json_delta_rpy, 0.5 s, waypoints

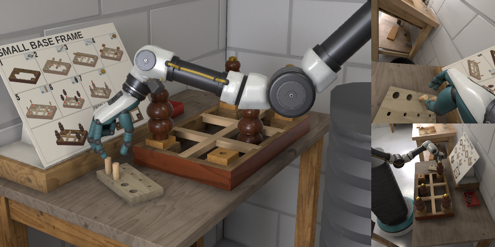R 623 -117 90, 0 0 -100, 87 50 0, 31, tips 15 24 124, 23 69 126, 6 70 125, -10 40 66, -22 39 60. Base. Camera 179 951 566, 23 -91 -34, -97 -24 -1

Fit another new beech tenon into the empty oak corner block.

{"arm": {"position": {"x": -2.4, "y": -4.1, "z": -38.2}, "thumb": {"thumb_x": 0.1, "thumb_y": -0.1, "thumb_z": 0.0}, "ring": {"ring_x": -0.1, "ring_y": -0.3, "ring_z": -0.7}, "little": {"little_x": 0.2, "little_y": 0.0, "little_z": 0.1}}, "base": {"forward": 0.1, "left": -0.1, "turn_left": 0.0}}
